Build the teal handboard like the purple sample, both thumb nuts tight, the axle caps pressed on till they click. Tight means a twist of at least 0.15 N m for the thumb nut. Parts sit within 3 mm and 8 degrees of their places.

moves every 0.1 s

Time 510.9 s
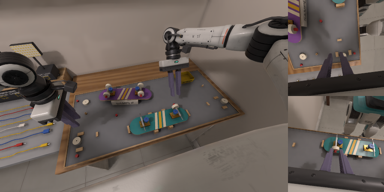C552 R542600331515582445404500473021e582527316 L430600295500600500528500404026e376535243

hold
hold
hold
R500500500
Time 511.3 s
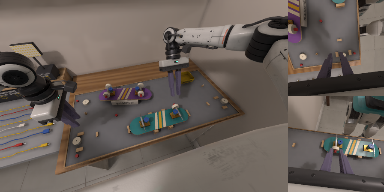C552 R542600331515582445404500473021e582527316 L430600295500600500528500404026e376535243

hold
B499500496
B497500485
B495500471
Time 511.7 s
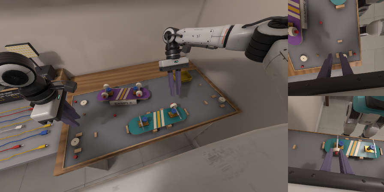C552 R542600331515582445404500473021e582527316 L430600295500600500528500404026e376535243

R502500500 B493500457
L501500501 B490501446
L501500501 B488501437
B488501431
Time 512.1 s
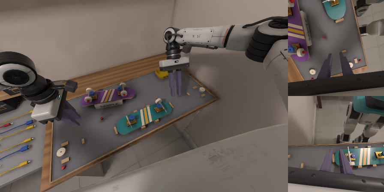C552 R542600331515582445404500473021e579527319 L430600295500600500528500404026e375535240

R501500499 B488501429
B488501430
L500500500 B488500433
B489500440
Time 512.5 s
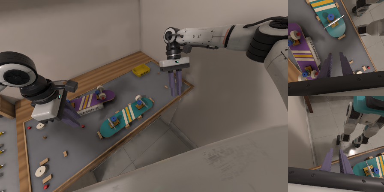C552 R542600331515582445404500473021e580527318 L430600295500600500528500404026e375535241

B491500450
L499500500 B494501462
R498500501 B496501475
R498500501 L499500500 B498500489
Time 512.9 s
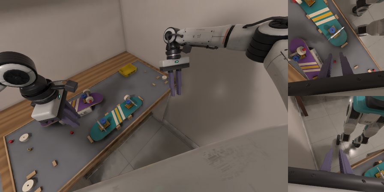C552 R542600331515582445404500473021e583527316 L430600295500600500528500404026e376535243

L499500499
R499500500
hold
hold
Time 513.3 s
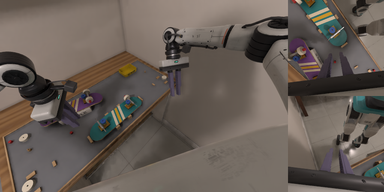C552 R542600331515582445404500473021e582527316 L430600295500600500528500404026e376535243

hold
L484502499499506505526
L467504497497513511500
L454505496497517516500
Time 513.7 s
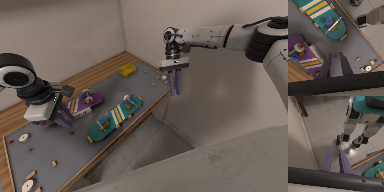C552 R542600331515582445404500473021e582527316 L421601294489599498515500401026e375535242

L446505496499521520500
L442503495500522521500
L442501495501522521500
L442500495503522520500e488495466
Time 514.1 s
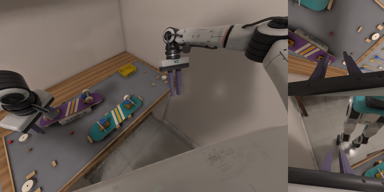C552 R542600331515582445404500473021e582527316 L395602292459591508482500402052e372534234

L443501495505522520500
L445504495507521519500
L447508496508520518500
L451515497509519516500
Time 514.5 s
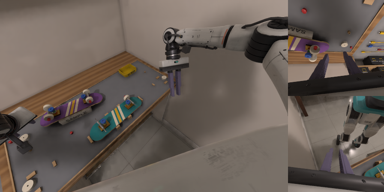C552 R542600331515582445404500473021e582527316 L371605290442575532452500412052e368534212

L455521496509518514500
L459525496509517512500
L464527497508515510500
L477525497506510507500
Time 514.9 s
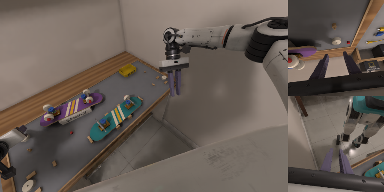C552 R542600331515582445404500473021e582527316 L355615288440561552434500425052e369535194

L490521498
L497512500501501500500
hold
hold
L500500500500500500500
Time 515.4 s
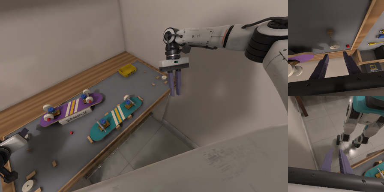C552 R542600331515582445404500473021e582527316 L352620288441558556431500428052e369536195

hold
L500502500
L499511501
L499520501
L499519501
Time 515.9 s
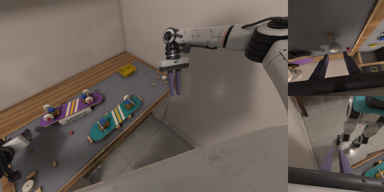C552 R542600331515582445404500473021e582527316 L352623288441557556431500428052e368538197

L500512500501500500500
L501506500
hold
L500500500
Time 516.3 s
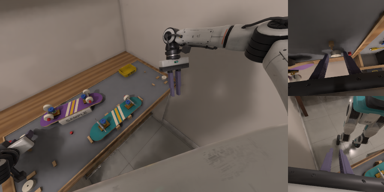C552 R542600331515582445404500473021e582527316 L352628288441557557431500428052e368539200

L500500500500500500473
hold
hold
hold
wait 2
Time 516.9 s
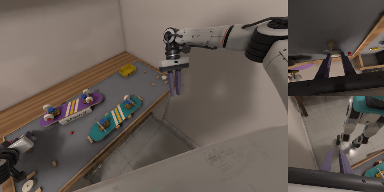C552 R542600331515582445404500473021e582527316 L352628288441557557431500428034e368539200

hold
hold
hold
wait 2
L500493499
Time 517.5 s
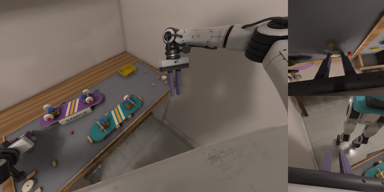C552 R542600331515582445404500473021e582527316 L352628288441557557431500428034e368539199

L501485500499500499500
L508476502496500496500
L518470505493500493500
L527468507490499490500
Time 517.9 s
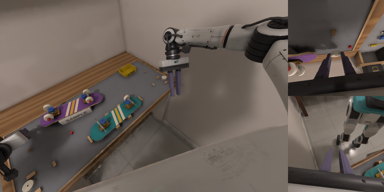C552 R542600331515582445404500473021e582527316 L355620289443562554431500428034e369535194

L532469508488500488500
L537472510486500486500
L540475511485500484500
Re500500499 L544482511483500483500e497491540
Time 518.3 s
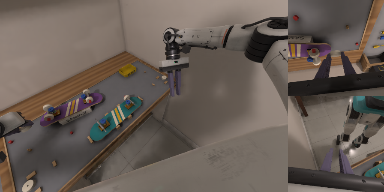C552 R542600331515582445404500473021e582527316 L372606293460583539431500427034e368533201

L547489512482500482500e498490549
Re500501500 L549494513481500481500e503490553
L551499513481500480500
L551500513481500480500
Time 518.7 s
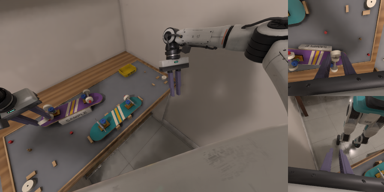C552 R542600331515582445404500473021e582527316 L393602299486598513431500428034e369529223

L552501512481500480500
L551505512482500480500
L550509512482500481500e522509547
L547515512483500482500e526515545
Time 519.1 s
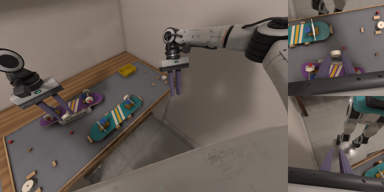C552 R542600331515582445404500473021e582527316 L413604303513598487431500428034e377531246

L545519511484499483500e528521540
L541522510486499484500e530525536
L534522509488500487500e531523532
L522520506492500492500
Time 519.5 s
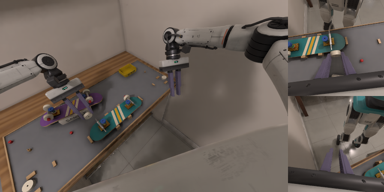C552 R542600331515582445404500473021e582527316 L434613309538584462430500428034e391541262

L510517503497499496500
L502509501
hold
hold
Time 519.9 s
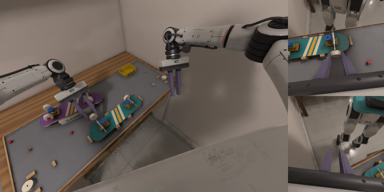C552 R542600331515582445404500473021e582527316 L436618309542582460431500428034e394545265

L500500500
hold
L501500499
L504500497
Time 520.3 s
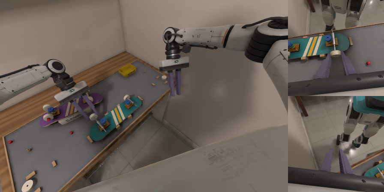C552 R542600331515582445404500473021e582527316 L437618309542582460431500428034e394545264

L505500496
L505500495
hold
L501500499
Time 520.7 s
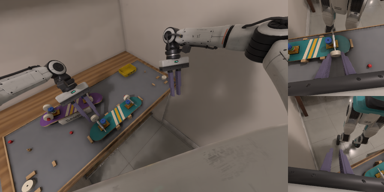C552 R542600331515582445404500473021e582527316 L439618307541582461431500428034e392545263

hold
hold
L504500496
L507500493
L507500493
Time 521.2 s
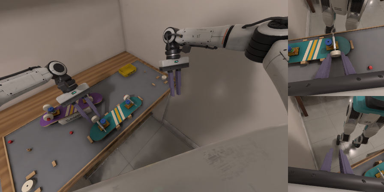C552 R542600331515582445404500473021e582527316 L440618306541582460431500428034e392545262

L505500495
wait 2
L500500500
hold
L500500500500500500514
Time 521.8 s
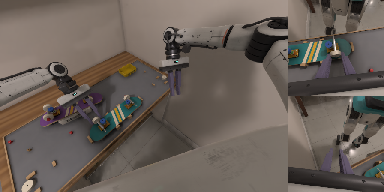C552 R542600331515582445404500473021e582527316 L442618305542582461431500428034e391545262

L500500500500500500510
hold
hold
hold
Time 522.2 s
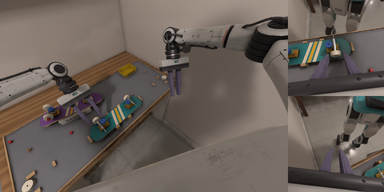C552 R542600331515582445404500473021e582527316 L442618305542582461431500428048e391545262

hold
hold
hold
R500500502501501500524 L499498501
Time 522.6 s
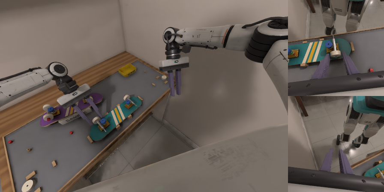C552 R542600331515582445404500473021e582527316 L442618305542582461431500428044e391545262

R500502510507505502500 L493487506
R499505520514509503500 L486475512501500501500
R500508530520513503500 L477471510506500506500
R500509536524516503500 L469474505511500512500e481474484
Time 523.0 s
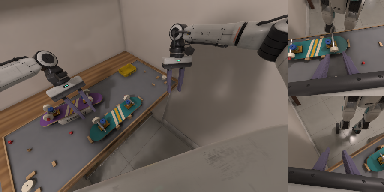C552 R541602339506591460401501486045e589525314 L435609308538585464431500428044e389540261

R500509538526517502500 L462477500516500517500e474470473
R499510539527517500500 L459480498519500520500e473473467
R499510540527517498500 L459481497518500520500e477477466
R500509539527517497500 L463484498516500518500
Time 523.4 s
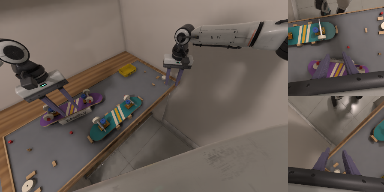C552 R541606357501600499401501512045e596523310 L418600308512599489431500427044e378528248

R500509539526517495500 L475495498511500512500
R500510539526518493500 L488506499506500506500
R499511539525518491500 L495508500
R499511540525517489500e462505516
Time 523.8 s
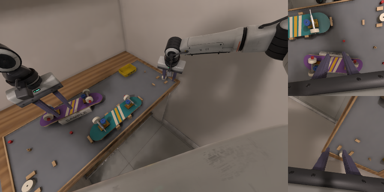C552 R541611376518590539409500542045e591523313 L411600307500600500431500427044e375527241

R500510540524517487500e451509517 L500500500
R500510539523517486500
R500510538522517485500
R500510534520515485500
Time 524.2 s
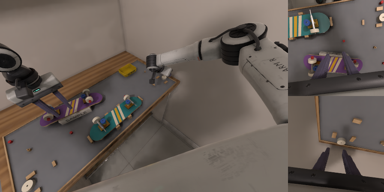C552 R541615393547567557423500564045e567530319 L411599307500600500431500427044e375527241

R500512522513510489500
R500513510507505494500
R501509504
hold
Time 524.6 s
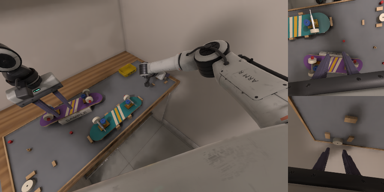C552 R541620398556558559428500569045e552541318 L411599307500600500431500427044e375527241

hold
hold
R500511500
R499522501
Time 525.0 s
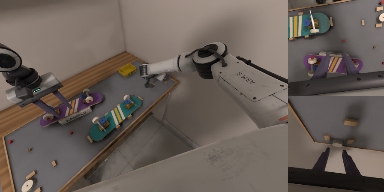C552 R541623398556558559427500569045e552542318 L411599307500600500431500427044e375527241

R499521500
R500512500
R500505500
hold
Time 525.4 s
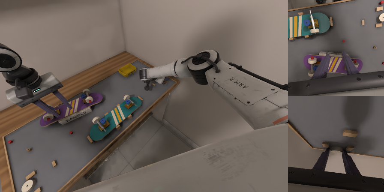C552 R540628398556558559427500569045e549547317 L411600307500600500431500427044e375527241

hold
R500500500500500500480
hold
hold
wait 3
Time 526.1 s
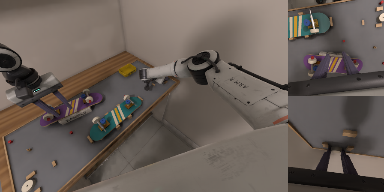C552 R540628398556558559427500569035e549547317 L411600307500600500431500427044e375527241

hold
hold
hold
hold
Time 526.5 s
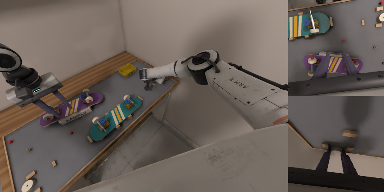C552 R540628398556558559427500569035e549547317 L411600307500600500431500427044e375527241

hold
hold
hold
hold
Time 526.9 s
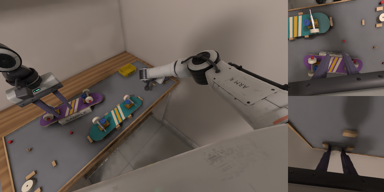C552 R540628398556558559427500569035e549547317 L411600307500600500431500427044e375527241

R500493500
R500486500500499500500
R498481496498492501500
R495478491496485503500
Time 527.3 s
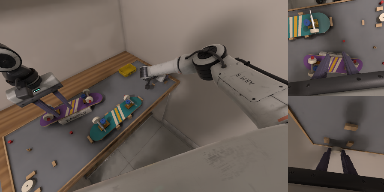C552 R540623398553558562424500565035e555541318 L411600307500600500431500427044e375527241

R493479488493478505500e548459503 Le500501500
R492482484491473505500e554465497 Le500500500
R490484483490471504500e558478491
R490484483490471503500
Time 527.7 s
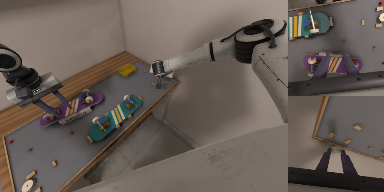C552 R536614391523569569405501531035e578527317 L411600307500600500431500427044e375527241

R489483483491470502500
R489483483490470501500e545489481
R490483484490471500500e536490482
R490484484490470499500e527489484
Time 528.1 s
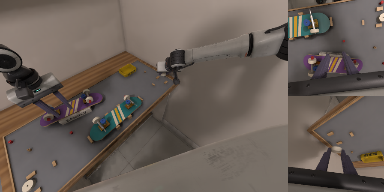C552 R532607384493579561401501487035e596521310 L411600307500600500431500427044e375527241

R489487483490470498500e521495487
R490490484490471497500e514498491
R490494484491470495500
R489497484492470494500
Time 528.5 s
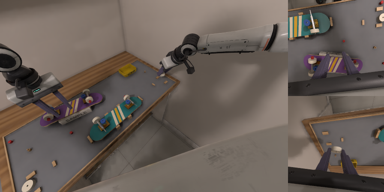C552 R527602376473587541417500445035e602519306 L411600307500600500431500427044e375527241

R489500484493470493500
R490501483493470493500
R490501483494470492500
R490500483495470491500
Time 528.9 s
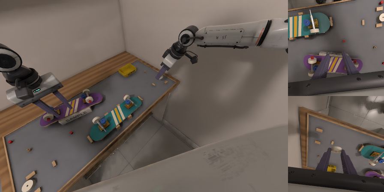C552 R523602369470594518449500414035e598520309 L411600307500600500431500427044e375527241

R490500483496471491500
R490500483497471491500
R490500483498470490500
R490500484500470490500e475493509
